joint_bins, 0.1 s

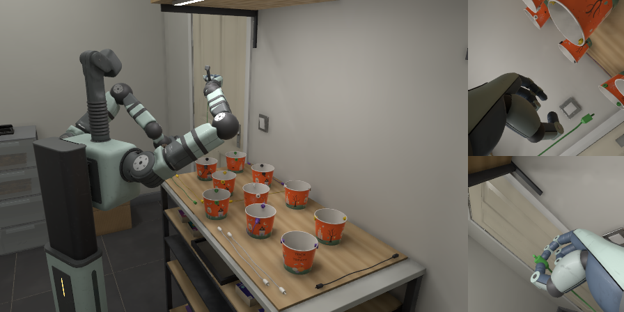R joints 136 48 75 99 16 12 37, 584 -89 519, 34 93 17, 94 -34 -1, 2, tips 16 28 90, 17 46 92, 6 38 52, -8 36 47. L joints 136 -9 67 115 59 52 -70, 496 -114 222, 97 17 -17, -17 99 0, 14, tips 14 -21 90, 14 -58 92, 5 -36 62, -9 -34 55. Torso joints 704. Base. Camera -705 -1022 677, 81 49 -32, 53 -85 2

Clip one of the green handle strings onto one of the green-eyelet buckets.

128 128 128 128 128 128 128 0 128 128 128 128 128 128 128 128 128 128 128 128 128 128 128 129 128 128 128 43 128 128 128 128 128 128 128 128 128 128 128 128 128 128 128 128
